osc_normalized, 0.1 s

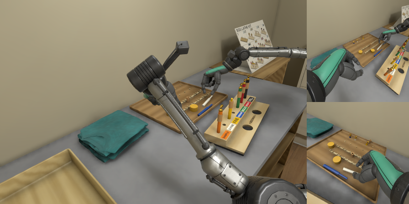R 718 -17 62, -10 44 -89, 98 21 -1, 11, tips 15 28 124, 15 65 125, 7 44 74, -10 40 66, -22 39 60. L 612 337 193, -20 -53 -82, -94 34 0, 8, tips 15 -30 125, 15 -63 126, 6 -43 74, -10 -40 66, -21 -40 59. Base. Camera 256 735 489, 66 -57 -48, -68 -73 -7

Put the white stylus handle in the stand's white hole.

[0.001, -0.002, -0.019, 0.004, -0.001, -0.005, 0.76, 0.000, 0.000, 0.000, 0.000, 0.000, 0.000, 0.000, 0.000, 0.000, 0.000, 0.000, 0.000, 0.000, 0.000, 0.000, 0.000, 0.000, 0.000, 0.000, 0.000, 0.000, 0.83, 0.000, 0.000, 0.000, 0.000, 0.000, 0.000, 0.000, 0.000, 0.000, 0.000, 0.000, 0.000, 0.000, 0.000, 0.000, 0.000, 0.000, 0.000]
